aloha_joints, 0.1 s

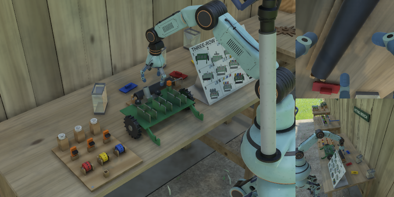R joints 7 41 76 1 52 8, 595 -76 77, 6 -1 -100, 96 -27 6, 90, tips 0 -53 147, 46 26 147, -46 26 147. Torso joints 264. Base. Camera -376 1295 1054, 50 -67 -55, -82 -58 -4
[0.122, 0.709, 1.321, 0.014, 0.905, 0.148, 0.63, 0.000, -0.053, 0.147, 0.046, 0.026, 0.147, -0.046, 0.026, 0.147, 0.264, 0.000, 0.000, 0.000]

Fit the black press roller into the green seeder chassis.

[0.109, 0.743, 1.320, 0.012, 0.872, 0.148, 0.63, 0.000, -0.053, 0.147, 0.046, 0.026, 0.147, -0.046, 0.027, 0.147, 0.264, 0.000, 0.000, 0.000]
